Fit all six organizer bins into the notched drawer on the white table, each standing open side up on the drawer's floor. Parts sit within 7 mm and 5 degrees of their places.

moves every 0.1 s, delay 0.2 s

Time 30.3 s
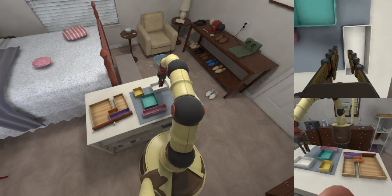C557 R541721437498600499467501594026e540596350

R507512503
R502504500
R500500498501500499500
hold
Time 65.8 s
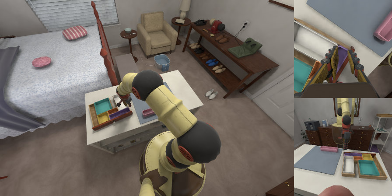C557 R463718371501599512580507440026e505571308

R554501503497518501500
R554503502497519501500
R554504502496519501500
R553508502496518501500
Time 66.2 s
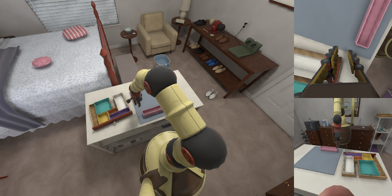C557 R486718372501600506561505421026e515568309

R550512502497516500500
R536515501498512500500
R521516501499507500500
R509511500
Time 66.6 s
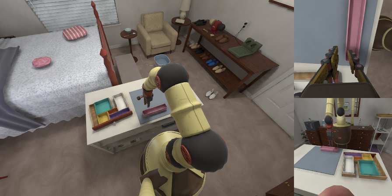C557 R506721373500600501539501408026e524570313

hold
hold
hold
hold
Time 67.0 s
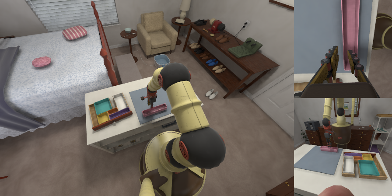C557 R510725373500600500535500406026e524571315

hold
R500501500
R500502500
hold
R500501499
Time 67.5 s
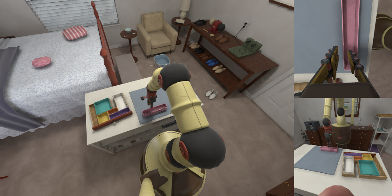C557 R510725373500600500535500406026e524571315

hold
hold
R500509498
R499518497
R499526497
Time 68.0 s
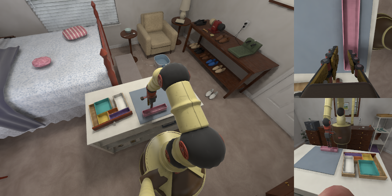C557 R509725373500600500535500406026e524572316

R499527497500500500474
R500524497
R500518498
R501510499
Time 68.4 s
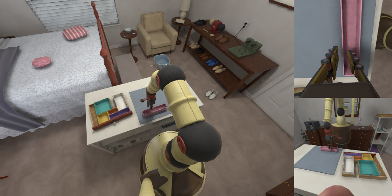C557 R509736372500600500535499406026e522579321

hold
hold
hold
hold
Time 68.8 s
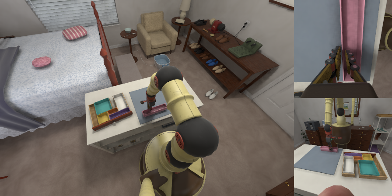C557 R509739372500600500535500406003e522581322

R500489499e502494492
R500476499e504485485
R500460500e505476478
R499451499
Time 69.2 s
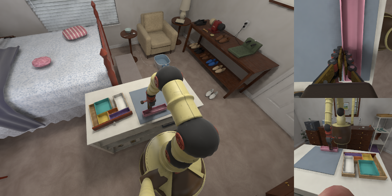C557 R509736372500600500535500406003e523577318

R491449498500497500500
R481454496499493499500
R466468494499488499500
R454483492499484500500
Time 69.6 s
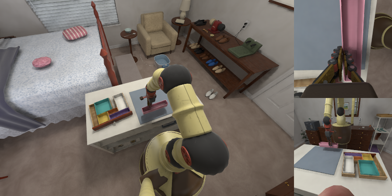C557 R506717372500600501538501407002e524566307

R448494491499482500500
R447498490500481500500
R447499489500481501500
R447499488500481501500
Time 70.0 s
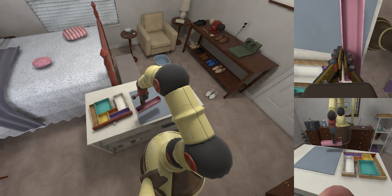C557 R487710369501600500558500419003e515565305

R447500489500481501500
R447500490500481501500
R447501490500481501500
R447501490500481500500
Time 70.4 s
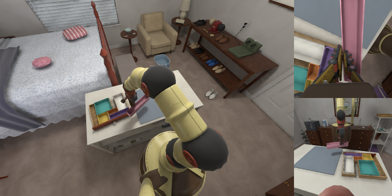C557 R465710365501600501578500438003e505567305

R447501490500482500500
R448501489500482501500e473514501
R448501489500481501500
R449501489500481501500
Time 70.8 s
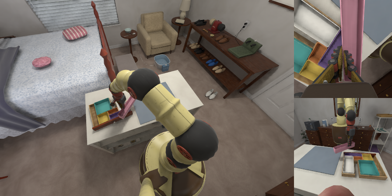C557 R442710361501600500592499461002e494571306

R447500491500481501500
R448502490500481501500
R448502490500482501500
R449502490500482501500
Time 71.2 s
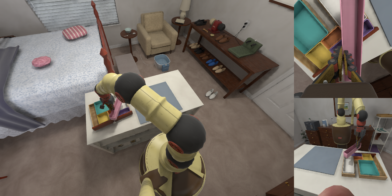C557 R420709358501600500599499488002e481576306

R449502490500481501500
R449502489501481501500
R449502490501482501500
R450504490501482501500
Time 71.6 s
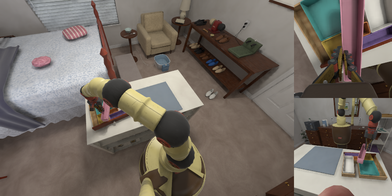C557 R397710354501600500599499516002e469585306

R456513491500484501500
R464521493500487501500
R479525496501492501500
R492521498
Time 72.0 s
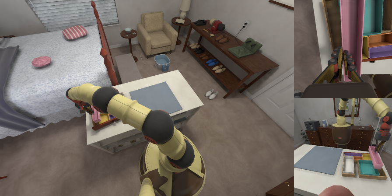C557 R377714350501600500592499540002e456598306

R501512499
R503503499500500501500
Re499509502
R501500500
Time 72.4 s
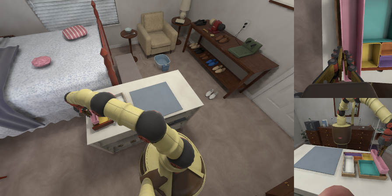C557 R373721350500600500590500544002e455602306

hold
hold
hold
R502499499
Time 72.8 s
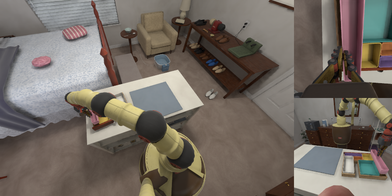C557 R373721350500600500590500544002e455603306

R503498499
hold
hold
hold
hold
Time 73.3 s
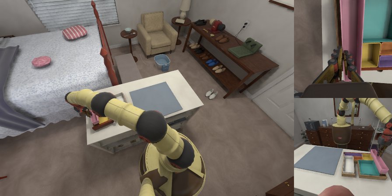C557 R373721350500600500590500544002e455602306

R496502497
R492504495500500499500
R490505495
R492504496
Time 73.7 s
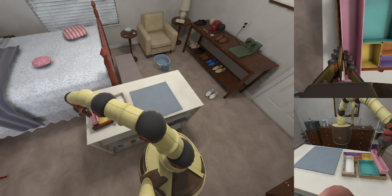C557 R371722349501600500590499544002e453604306

R496505497
R500505498
R502508499
R502509499500500500500
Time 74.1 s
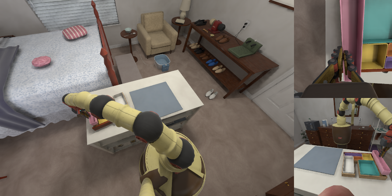C557 R369724348501600500590499544002e451607306

R505509499
R507507499
R507507498
R504510499
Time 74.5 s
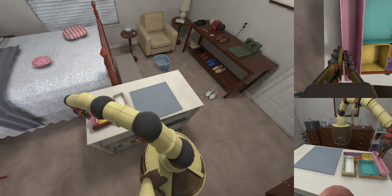C557 R370728348502600499590499544002e451609306

R501516499
R500520500
R500518500
R500514500
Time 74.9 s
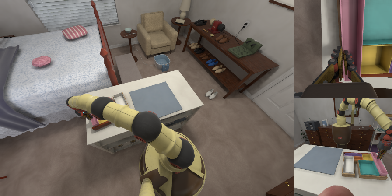C557 R370735348502600499590499544002e450613307

R500509499
R501505499
hold
R502501499500500500500
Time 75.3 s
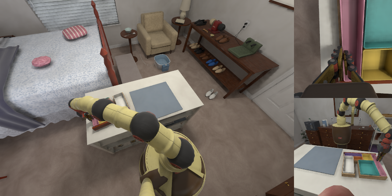C557 R370739348502600500590499544002e449616307

hold
hold
R502502499500500500520
hold
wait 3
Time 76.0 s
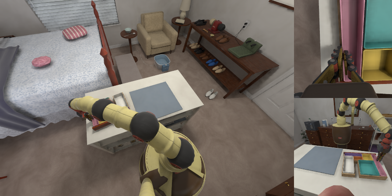C557 R369739348501600499590499544007e449617307

hold
hold
hold
hold
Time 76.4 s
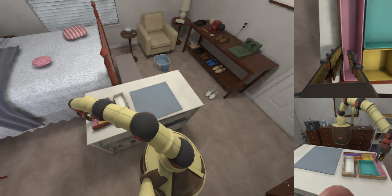C557 R369739348502600499590499544025e449617307

hold
R502492499
R502480499500500500540
R501465500500500500540
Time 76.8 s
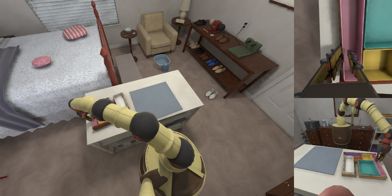C557 R370738348502600499590499544025e449616307

R504456499500500500540
R510453495500500500540
R518455490500500500540
R528463485
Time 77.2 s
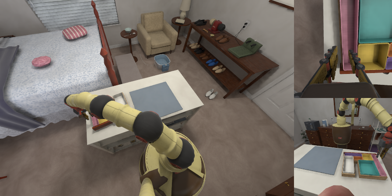C557 R371721347501600500590499544037e453603305

R536472482
R540479480
R538483480
R531488484
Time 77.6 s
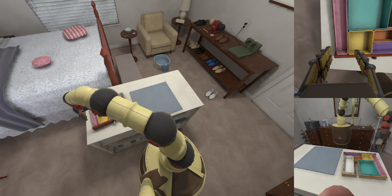C557 R384708340500600500590500544070e464585300

R521493489
R511497494
R504500498
hold
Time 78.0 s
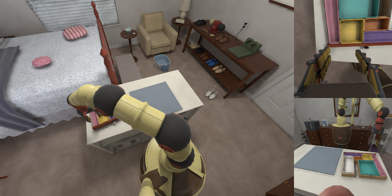C557 R393704335501600500590499544070e470577296

hold
R502499499
hold
hold
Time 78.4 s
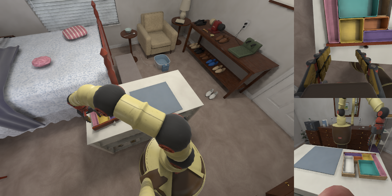C557 R394705335501600499590499544070e470577296

hold
hold
hold
hold
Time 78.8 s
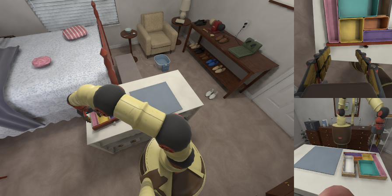C557 R394705335502600499590499544070e470577296

hold
hold
hold
hold
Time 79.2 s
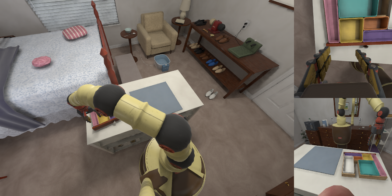C557 R394705335502600499590499544070e470577296

done
